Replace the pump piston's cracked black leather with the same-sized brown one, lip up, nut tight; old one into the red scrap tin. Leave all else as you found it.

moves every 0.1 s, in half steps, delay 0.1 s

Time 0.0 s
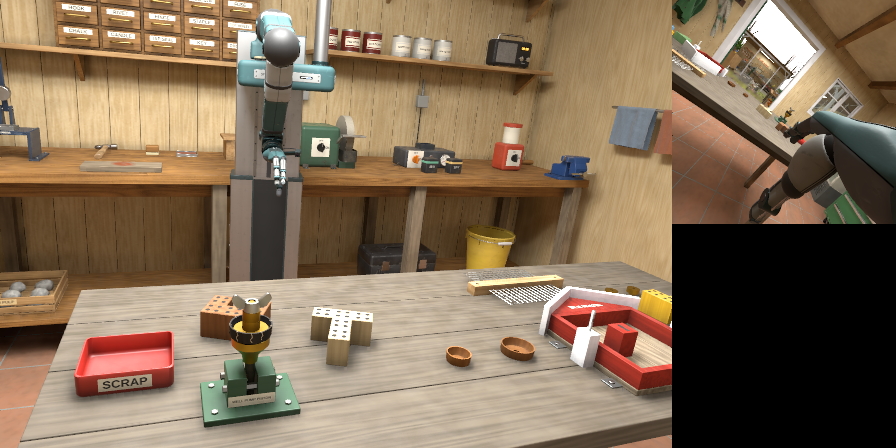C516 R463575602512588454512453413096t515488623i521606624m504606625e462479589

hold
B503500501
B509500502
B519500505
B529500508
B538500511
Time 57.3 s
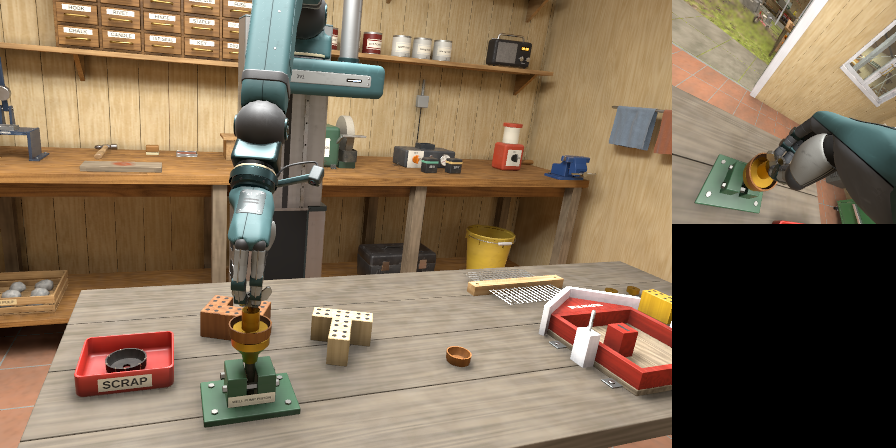C516 R476568401500600500497500400012t515534624i521561625m504561625e474444481

R500506500
R500504500
Rt502512496
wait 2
Rt501506498i500497499m500499499
Rt500500501i500499500m500499500
Rt500498500i500502500m500502500
R501500497t500496500i500504500m500504500
R500500496t500490499i500512500m500511500
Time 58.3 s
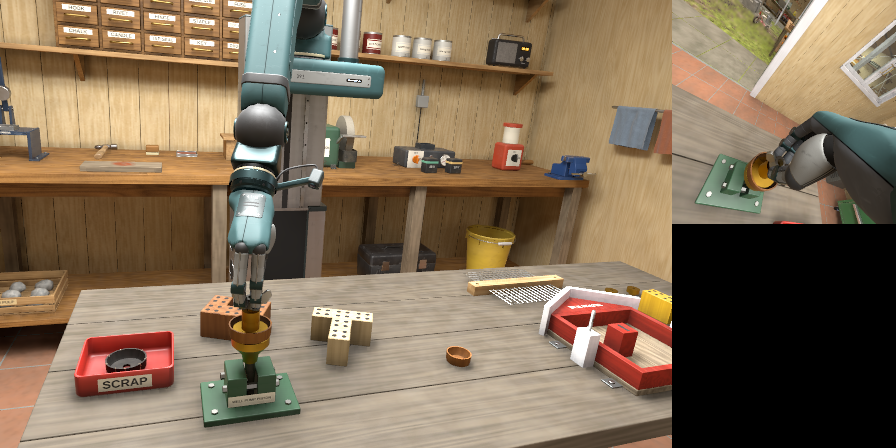C516 R476569401500600500497500400015t515531625i521561625m504561625e474445481

R500500493t500475499i500524500m500517500
R501500490t500480500i500520501m500520501
R501498487
R500498486i500503500
R500498486
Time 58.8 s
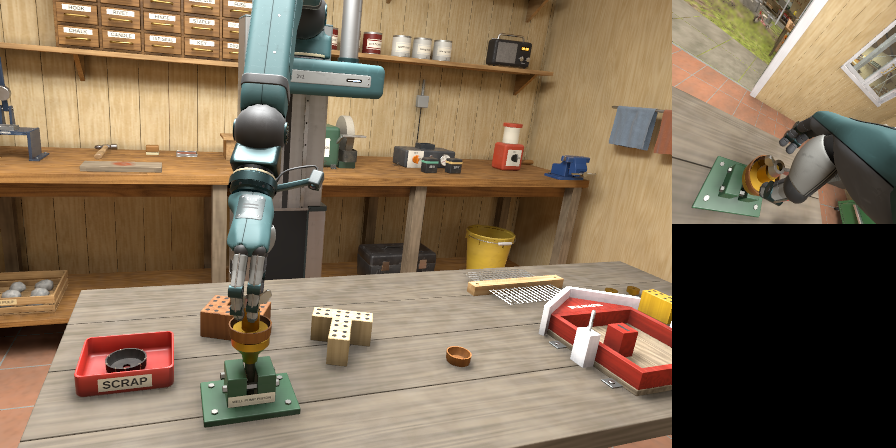C516 R476569399500600500497500400061t515509624i521585626m504584626e474446481

R501500490
R500500493
hold
R501500497
hold
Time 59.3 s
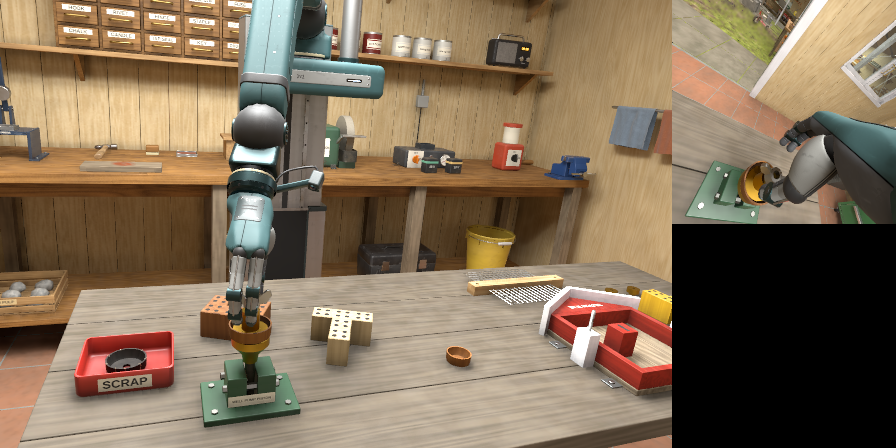C516 R476569396500600500497500400063t515508624i521585625m504586626e474448480

hold
hold
R508500497500498500500
R516500492500496500500
R522500483500496500500
R521500474500496500500
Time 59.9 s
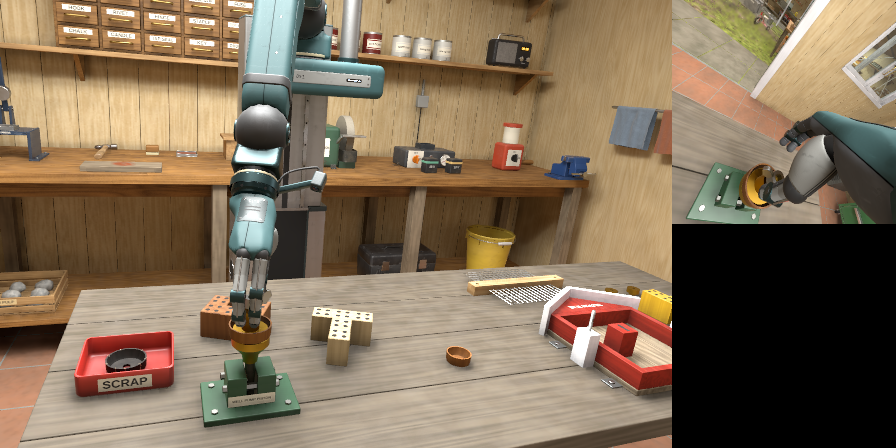C516 R478569395500600500499500400063t515508624i521585625m504586626e475448480

R510500460
R495500451500500500500t501502500
R472500456500504500500t501504501
R450500475497508499500t500506501
R444500505497510499500t499507500
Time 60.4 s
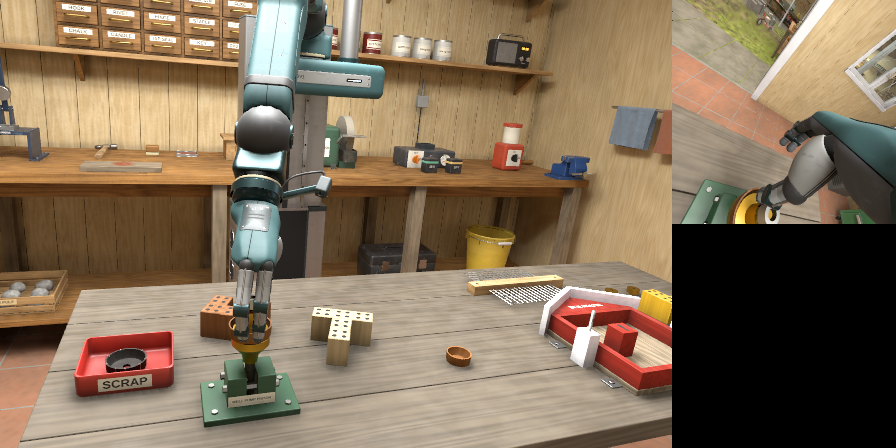C516 R479569386500600501499501400067t516504624i521585625m504586626e476457480

R451500532500508500500t497506500
R475500550500504500500
R503502556500500500500t495500500
R532502546500494500500t496497500
R552502528500490500500t498495500
